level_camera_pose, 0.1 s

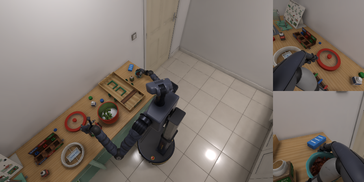R -62 1451 1213, -67 74 -3, -19 -14 97, 86, tips 22 -6 125, 22 95 125, 0 95 129, -19 89 124, -43 73 111. L -494 1208 462, -14 70 70, 93 -15 33, 96, tips 15 12 123, 21 -106 124, 4 -106 125, -13 -107 122, -28 -104 102. Base. Camera 1501, -4 84 55, 100 5 0
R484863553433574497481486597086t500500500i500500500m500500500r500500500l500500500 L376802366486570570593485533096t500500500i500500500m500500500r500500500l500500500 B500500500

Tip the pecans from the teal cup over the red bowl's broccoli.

R484853553432574497480486597071t492535502i499490501m503488500r503486499l508491500 L376802365
